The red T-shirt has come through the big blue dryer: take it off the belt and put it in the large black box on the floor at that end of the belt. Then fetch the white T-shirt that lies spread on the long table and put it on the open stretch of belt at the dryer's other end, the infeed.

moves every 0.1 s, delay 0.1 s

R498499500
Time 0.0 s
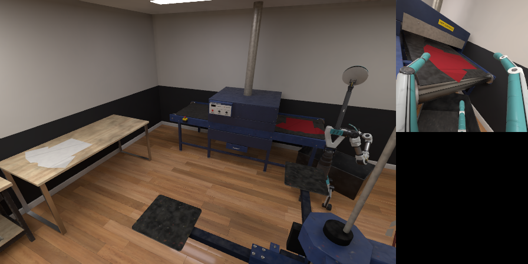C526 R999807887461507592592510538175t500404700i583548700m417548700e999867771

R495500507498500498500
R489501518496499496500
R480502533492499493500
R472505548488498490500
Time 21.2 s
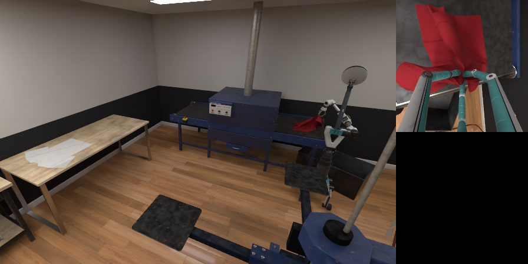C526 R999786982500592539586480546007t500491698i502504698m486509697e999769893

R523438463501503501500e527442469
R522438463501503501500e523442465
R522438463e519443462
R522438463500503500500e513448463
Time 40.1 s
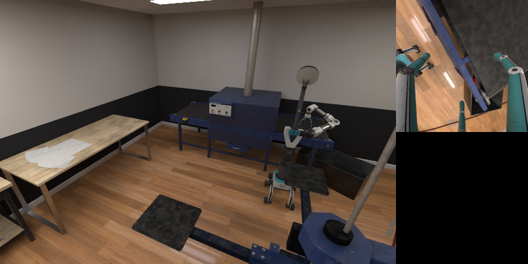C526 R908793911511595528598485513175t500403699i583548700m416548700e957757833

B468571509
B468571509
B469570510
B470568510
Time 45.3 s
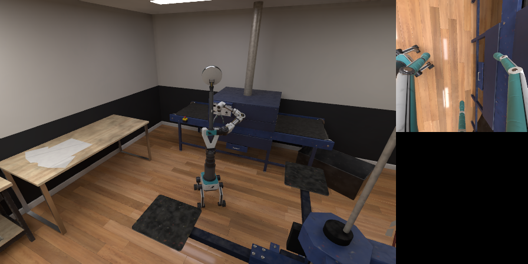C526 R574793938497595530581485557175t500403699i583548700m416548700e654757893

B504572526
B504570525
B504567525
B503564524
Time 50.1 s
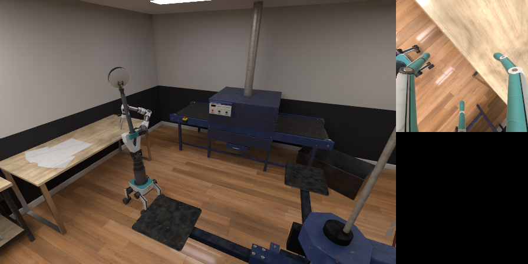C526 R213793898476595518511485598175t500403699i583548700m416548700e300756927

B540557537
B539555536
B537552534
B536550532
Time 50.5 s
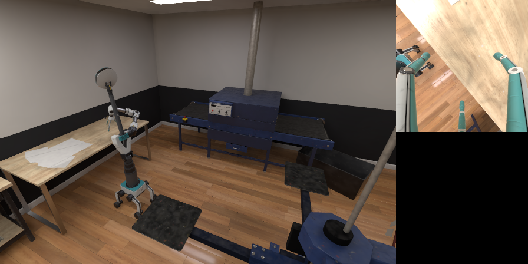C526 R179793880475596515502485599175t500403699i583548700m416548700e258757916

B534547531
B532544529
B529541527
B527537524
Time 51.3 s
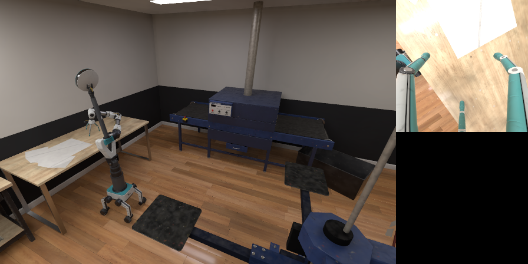C526 R123793842472595511485485598175t500403699i583548700m416548700e200757893

B514519512
B511515510
B507511507
B504506504
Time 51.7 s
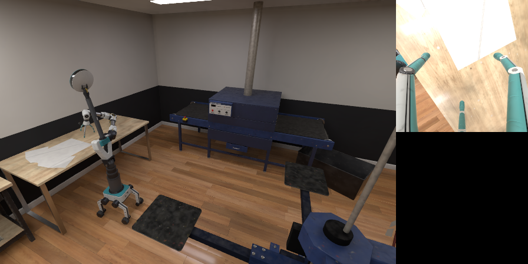C526 R112793832472595510482485597175t500403699i583548700m416548700e187757886

hold
hold
hold
hold
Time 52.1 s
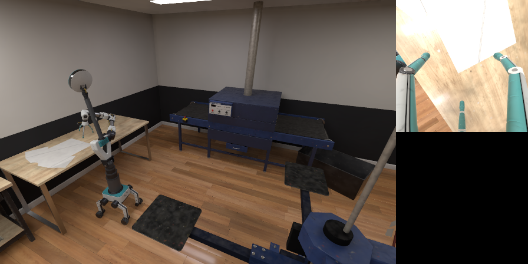C526 R110793830472595509481485597175t500403699i583548700m416548700e185757885

hold
R499499496
R490502493500499500500
R478507488500497500500
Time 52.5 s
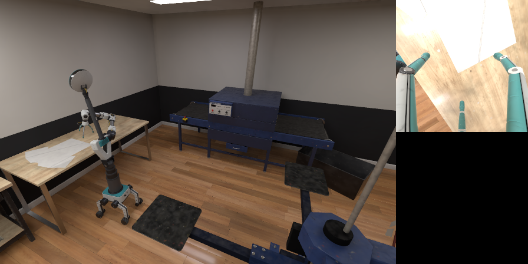C526 R110793830472595509481485597175t500403699i583548700m416548700e184757884

R461513481500495501500
R449517476500494501500
R441519472501493502500
R439520470501493502500
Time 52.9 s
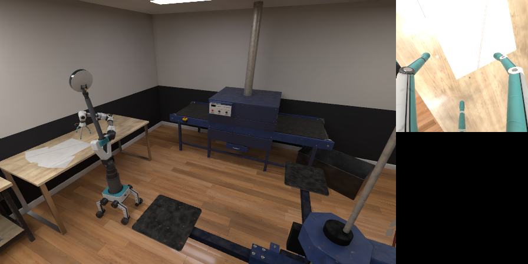C526 R100797825471595508477485596175t500403699i583548700m416548700e176757881

R438521470501492502500e457503476
R438521470500492502500
R438521471500492502500
R438521471500493502500
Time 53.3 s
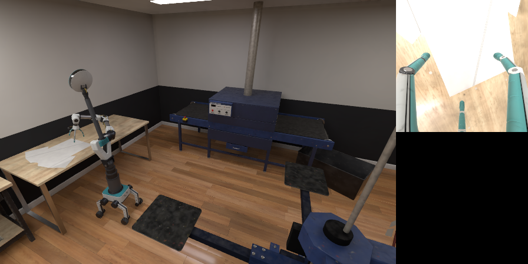C526 R079804816470595506469484594175t500403699i583548700m416548700e161757873

R438521471500493503500
R438521471500493503500
R438520471500492503500
R439521471500492502500
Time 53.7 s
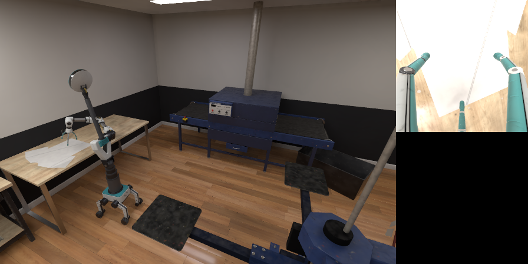C526 R059811806468595504462484591175t500403699i583548700m416548700e147760862

R439524472500492502500
R441529474500493502500
R447538478500494503500
R455545483
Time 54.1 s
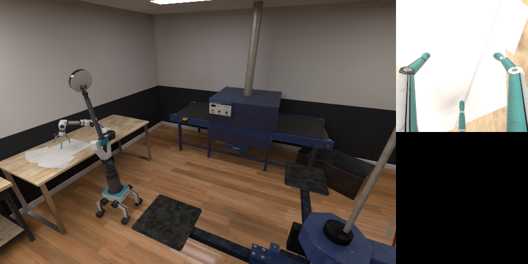C526 R039819797468595501454484587175t500403699i583548700m416548700e134765848

R467547490
R477541495
R488527498
hold
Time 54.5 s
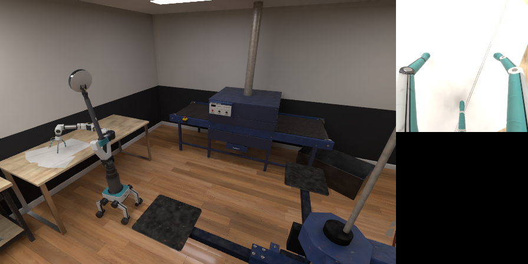C526 R026833793466594499452483586175t500403699i583548700m416548700e128772838

hold
R501500499
hold
hold
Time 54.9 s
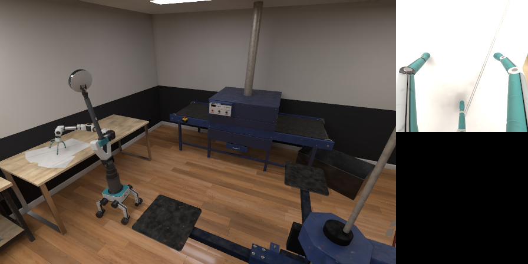C526 R024837793465594499452483586175t500403699i583548700m416548700e127774838

hold
hold
R501498500
hold
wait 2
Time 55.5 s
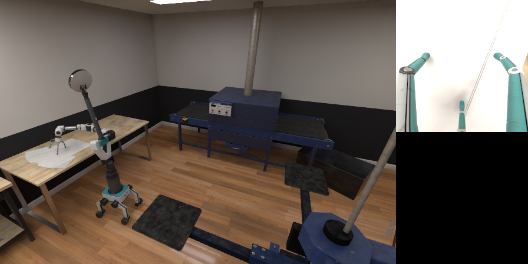C526 R024837793465594499452483586175t500403699i583548700m416548700e127774838

hold
R501500499t500505500i496498500m504497500
R501502499
R501505498t500505500i496498500m503498500
R501506498t500505500i496498500m503498500
R501507498t500505500i496498500m504498500
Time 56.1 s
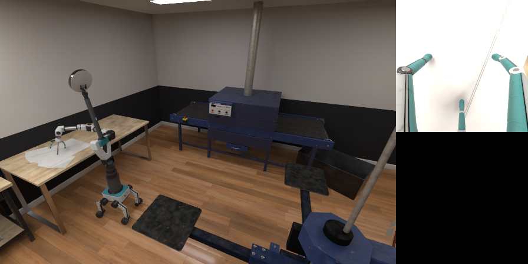C526 R024838793465594499452483586168t500410700i578545700m421545700e127775838

R501506499t500505500i496498500
R501506499t500505500i496498500m503499500
R501506499t500505500i497498500m503498500
R500508499t500505500i497498500m504498500
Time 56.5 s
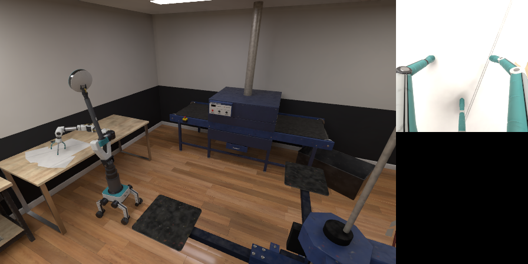C526 R025840793465594499452483586157t500416700i573542700m425543700e127776838

R500499499500500500500t500505500i497498500m504497500
Rt500506500i497498499m505496500
Rt500506501i497498500m505495501
Rt500506501i496498500m506496501
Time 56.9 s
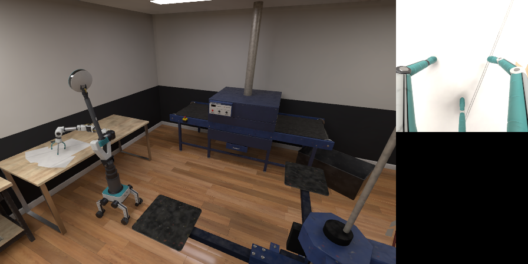C526 R025840793466594500452483586146t500423699i568539699m429542699e127776837

Rt500505500i495497500m506496501
Rt500504500m505497500
Rt500504500i496498500m504497500
R501501499t500505500i495497500m504497500
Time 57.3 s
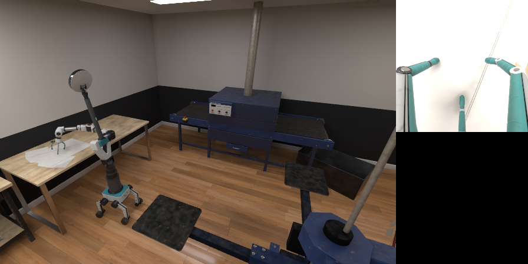C526 R024840793466594500452483586133t500429700i563536699m435538699e127776838

R501503499m504497500
R501505499t500504500i496497500m504498500
R501505499t500505500i495497500m505497500
Rm505497500
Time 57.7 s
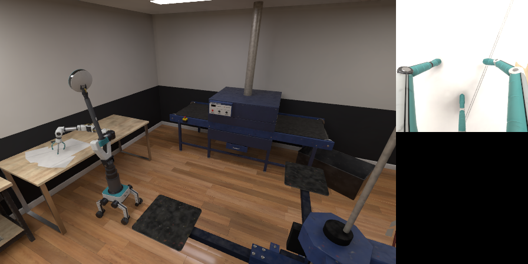C526 R025841793465594500452483586123t500433700i558533699m439536699e127776838

Rt500505500i495497500m505496500
Rt500505500i495497500m505495501
Rt500506500i495497500m505495501
Rt500506500i495497500m506495501
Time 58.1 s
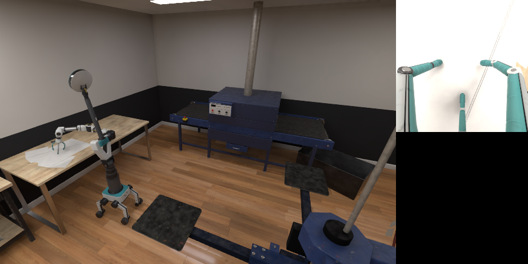C526 R025841793466594500452483586113t500438699i551529699m443535699e127776838

Rt500506500i495498500
Rt500506500i495498500
Rt500509500i493496500m507494500
R500504499t500513501i490494500m511492501
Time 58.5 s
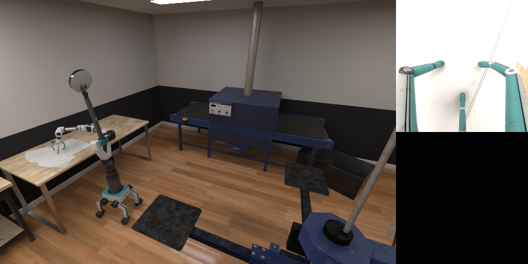C526 R025841793466594500452483586102t500444699i544526699m445534699e127776838

R500505498t500513501i490494500m511492501
R500506499t500512500i490494500m511492501
R500506499t500512500i490494500m510492500
R500507499t500512500i490494500m509491500
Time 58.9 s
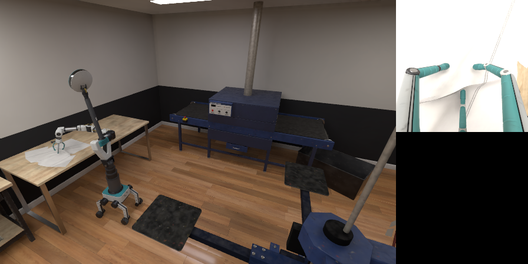C526 R025842793466594500452482586074t500458699i532518699m456529699e127777838

R500507499t500512500i490494500m509491501
R500507499t500512500i490494500m509492501
R500508499t500512500i491495500m509492501
R500508499t500512500i496498500m509491500
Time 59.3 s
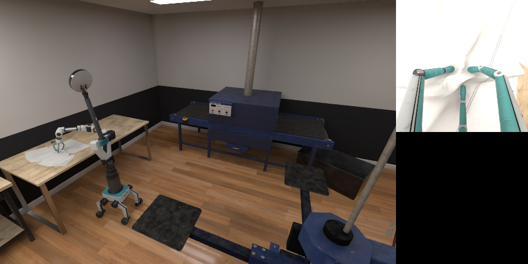C526 R025842793465594500452482586045t500473700i519511699m468522699e127777838

R500509499t500505500i497498500m508491500
Rt500504500m508491501
R501508500m507491501
R500508500t500500501m503494501
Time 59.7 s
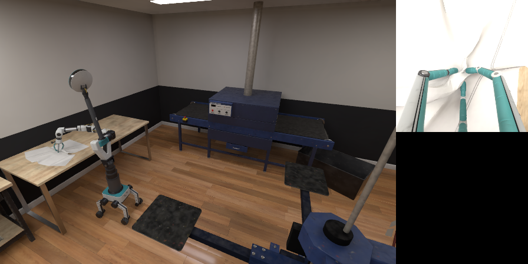C526 R025843793465594500452483586027t500482699i515509700m480516699e127777838

Rt500513496i483490494m512489495
R500508500t500524491i468482485m525481488
Rt500526489i466481482m529480485
Rt500515494i476486489m517488492
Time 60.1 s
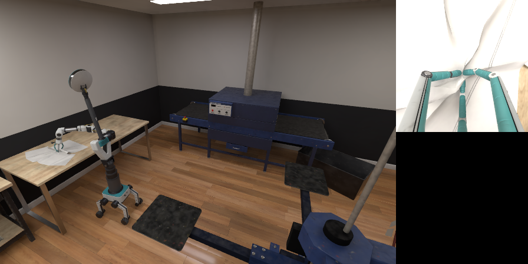C526 R024844793465594499452483586006t500492696i507504697m491507696e127778838

Rt500509498i485491495m509493497
Rt500505499i489494497m504496499
hold
Rt500512496i480488491m514490494
R501503500t500514495i478487490m516489493
R501498500t500515495m516488493
R501491500i478486490
R502478499m516488493
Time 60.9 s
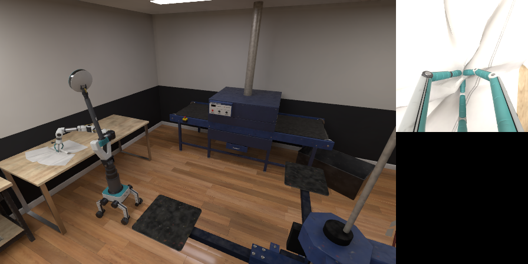C526 R024844793465594499452483586005t500493697i507504697m490508696e127778838

R502464499i477486489m517488492
R503447498t500516494
R504435499
R509428499
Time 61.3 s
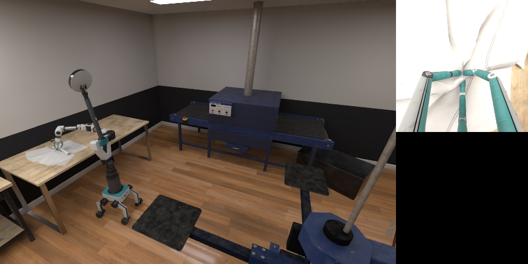C526 R024837793465594500452483586005t500493697i505504698m491507696e127773838

R516426499
R523428499
R529429499
R534431500
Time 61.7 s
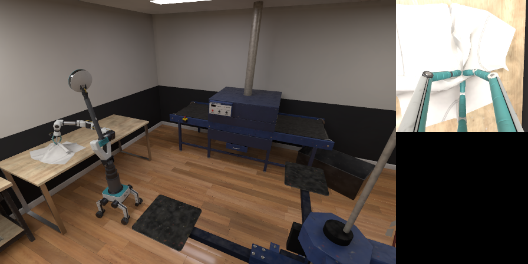C526 R028812793465594500452483586004t500493697i505504698m491507696e129762838

R537432500500500501500
R538433499
R539434500
R539434499
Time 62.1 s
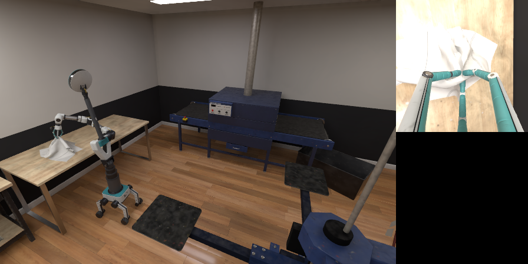C526 R039790794464593499452482586004t500493697i505504698m491507696e135751842

R539434500
R539434500
R540434499
R540434500501501500500
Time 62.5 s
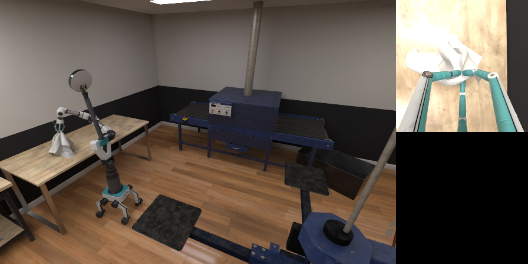C526 R051769794464593499452482586004t500493697i505504698m491507696e141741843

R540434499e522464494
R539434499e529457492
R538436499e532456490
R534443499e531460489
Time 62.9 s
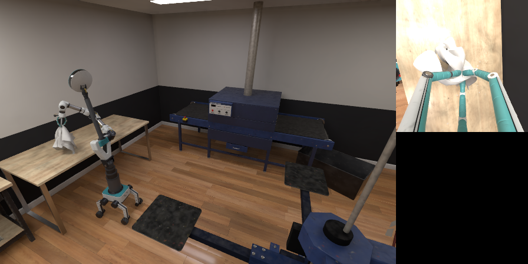C526 R064749795464593500453481586004t500493697i505504698m491507696e148729842

R528454499500500500500e525469490
R517470499
hold
hold
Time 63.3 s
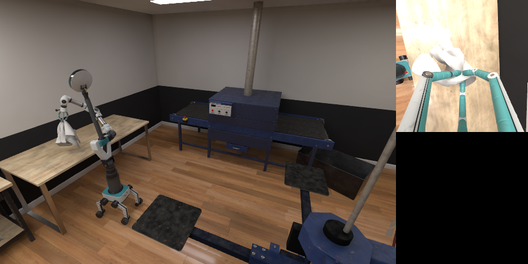C526 R072734795463593500453481586004t500493697i505504698m491507696e157718838

hold
hold
R502498498
hold
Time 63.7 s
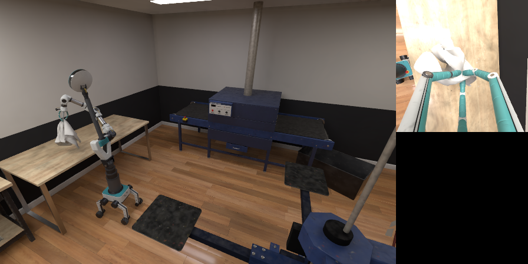C526 R073731795464593500453482586004t500493697i505504698m491507696e157717838

hold
hold
R501499497
hold
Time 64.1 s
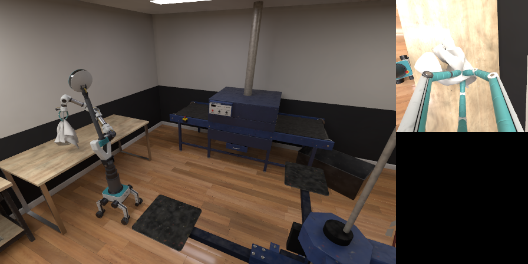C526 R074731795464593500453482586004t500493697i505504698m491507696e157717838

hold
hold
hold
hold
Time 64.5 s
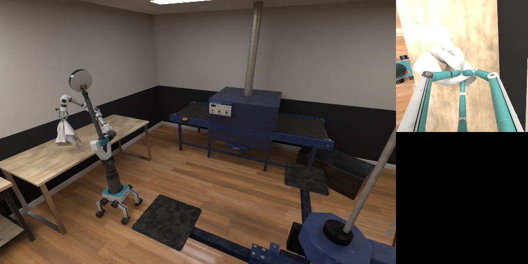C526 R074731795464593500453482586004t500493697i505504698m491507696e157717838

hold
hold
hold
hold
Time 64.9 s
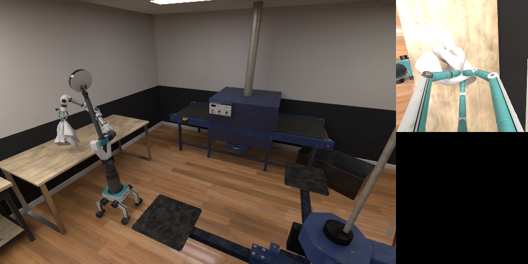C526 R074732795464593500453482586004t500493697i505504698m491507696e157717838

hold
hold
hold
hold
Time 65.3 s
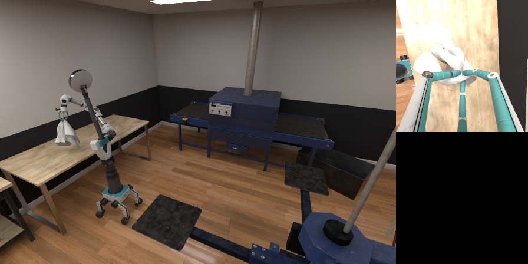C526 R074732795464593500453482586004t500493697i505504698m491507696e157717838

hold
hold
hold
hold
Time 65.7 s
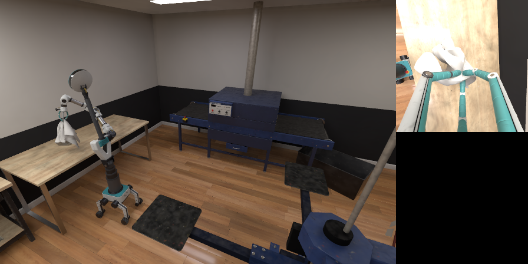C526 R074732795464593500453482586004t500493697i505504698m491507696e157717838

hold
hold
hold
hold
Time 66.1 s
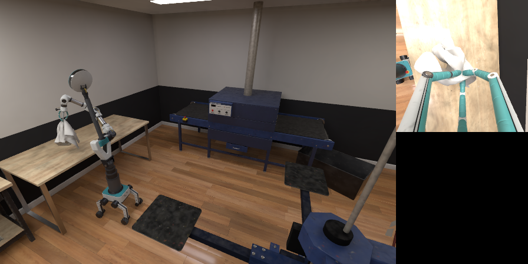C526 R074732795464593500453482586004t500493697i505504698m491507696e157717838

hold
hold
hold
hold
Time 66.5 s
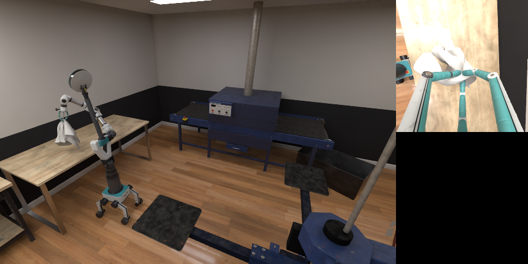C526 R074732795464593500453482586004t500493697i505504698m491507696e157717838

hold
hold
hold
hold
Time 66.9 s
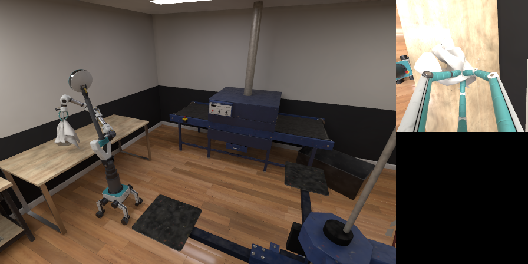C526 R074732795464593500453482586004t500493697i505504698m491507696e157717838

hold
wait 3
B501498499
B502494496
B503489492
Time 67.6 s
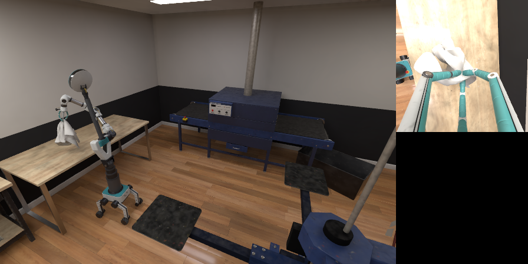C526 R074731795464593500453482586004t500493697i505504698m491507696e157717838

B504484489
R503498503 B505479486
B506475484
B507471481
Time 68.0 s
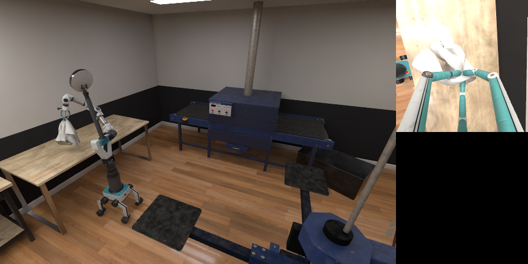C526 R075731803464593501455481587004t500493697i505504698m491507696e160717846

B508467477
B509463474
B510459472
B511454469
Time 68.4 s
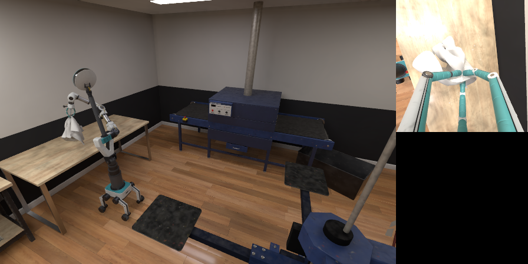C526 R080731828464593503461481590004t500493697i505504698m491507696e168717863

B512450466
B513447464
B513444462
B514441460
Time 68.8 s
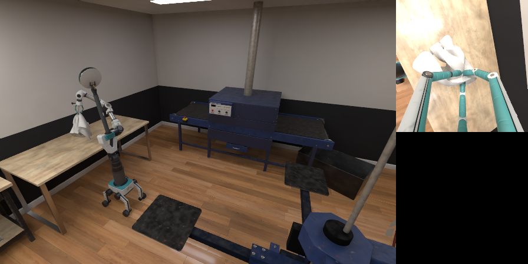C526 R089731861464593507470481593004t500493697i505504698m491507696e180717888

B514438458
B515435456
B515432454
B516430452
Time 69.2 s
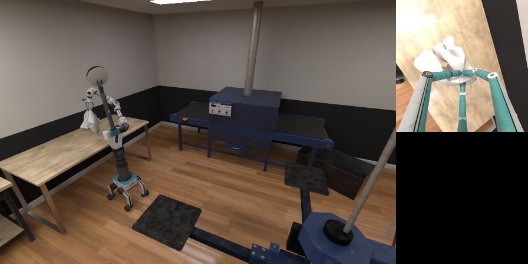C526 R103731896465593510480482596004t500493697i505504698m491507696e199717917

B516428451
B516427450
B516425450
B517424449
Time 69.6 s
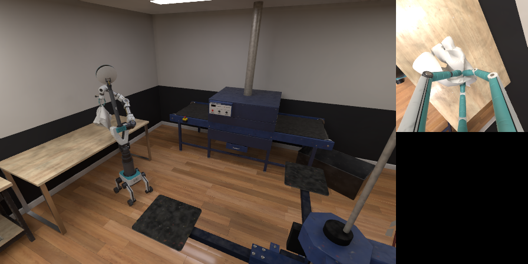C526 R127731940467593515493482598004t500493697i505504698m491507696e226717948

B517423448
B517423447
B517422447
B517422447
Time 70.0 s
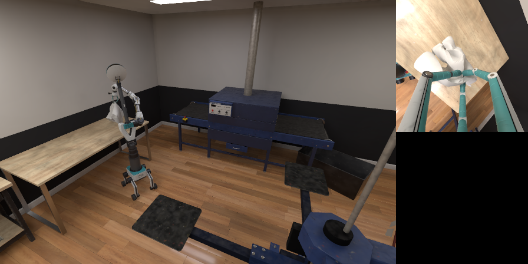C526 R160732983470593520508482598004t500493697i505504698m491508696e259717976

B517423448
B517423448
B517424449
B516425449
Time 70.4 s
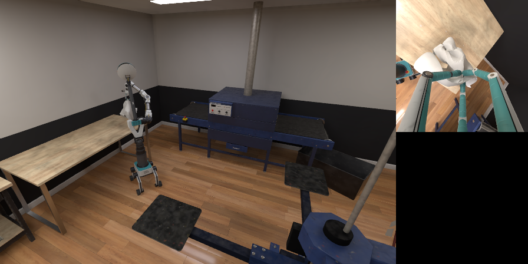C526 R205731999473593525524482595004t500493697i505504698m491508696e296717999

B516427450
B516428451
B516430453
B515432454
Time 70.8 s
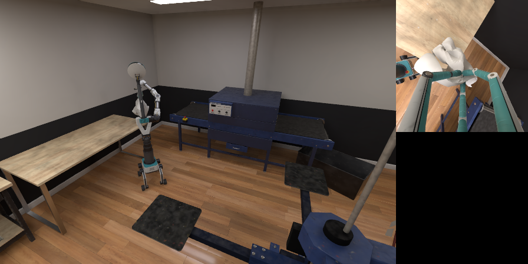C526 R248731999477593528538482591004t500493697i505504698m491508696e334717999

B514435456
B514438458
B514441460
B513444461
